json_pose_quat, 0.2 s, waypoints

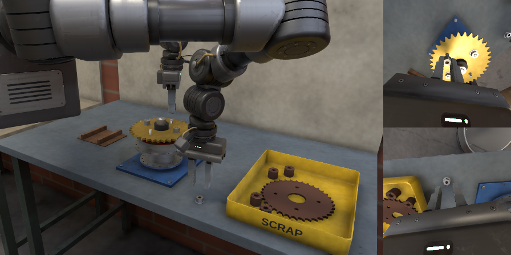R 382 -261 59, 0 0 -100, -54 84 0, 28. L 459 -16 176, 0 0 -100, -62 -79 0, 16. Base. Camera -54 -786 471, 57 74 -36, 80 -60 3
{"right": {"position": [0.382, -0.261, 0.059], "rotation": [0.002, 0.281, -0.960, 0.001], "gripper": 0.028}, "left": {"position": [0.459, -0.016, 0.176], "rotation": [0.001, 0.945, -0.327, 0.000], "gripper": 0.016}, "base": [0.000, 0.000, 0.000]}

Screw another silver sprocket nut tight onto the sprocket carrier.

{"left": {"position": [0.459, -0.017, 0.171], "gripper": 0.000}}
